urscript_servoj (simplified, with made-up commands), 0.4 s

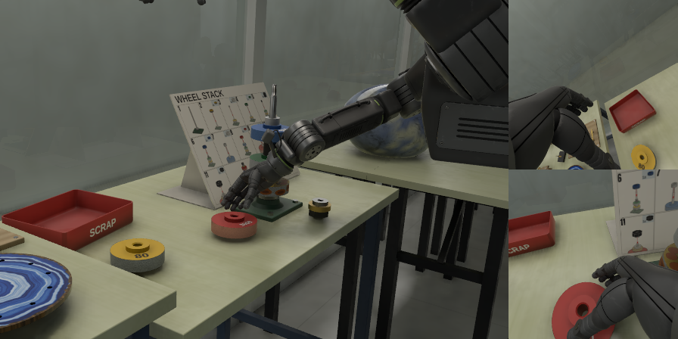R joints 30 62 -63 111 20 -42 125, 498 -226 804, 27 64 -72, 75 -60 -26, 79, tips 13 -5 105, 18 85 106, 3 88 105, -10 86 102, -23 82 89. L joints 136 2 -117 73 -72 68 -115, 567 -52 1225, 0 0 -100, -100 0 0, 81, tips 13 10 103, 18 -89 104, 3 -90 105, -11 -90 102, -24 -88 86. Torso joints 725. Base. Camera 112 876 1207, 29 -92 -27, -95 -31 5
right: servoj([0.5151, 1.0870, -1.0929, 1.9390, 0.3469, -0.7309, 2.1882])
right: rq_move(5)
right: set_thumb([0.013, -0.005, 0.105])
right: set_index([0.018, 0.085, 0.106])
right: set_middle([0.003, 0.088, 0.105])
right: set_ring([-0.010, 0.086, 0.102])
right: set_little([-0.023, 0.082, 0.089])
left: servoj([2.3774, 0.0430, -2.0405, 1.2725, -1.2616, 1.1879, -2.0112])
left: rq_move(0)
left: set_thumb([0.013, 0.010, 0.103])
left: set_index([0.018, -0.089, 0.104])
left: set_middle([0.003, -0.090, 0.105])
left: set_ring([-0.011, -0.090, 0.102])
left: set_little([-0.024, -0.088, 0.086])
set_torso([0.725])
set_base([0.000, 0.000, 0.0000])

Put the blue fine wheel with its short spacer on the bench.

right: servoj([0.5840, 1.3758, -1.0092, 2.2737, 0.5838, -0.8205, 2.1420])
right: rq_move(0)
right: set_thumb([0.013, -0.010, 0.104])
right: set_index([0.018, 0.088, 0.104])
right: set_middle([0.003, 0.089, 0.105])
right: set_ring([-0.010, 0.090, 0.102])
right: set_little([-0.023, 0.088, 0.086])
set_base([0.000, 0.000, 0.0004])
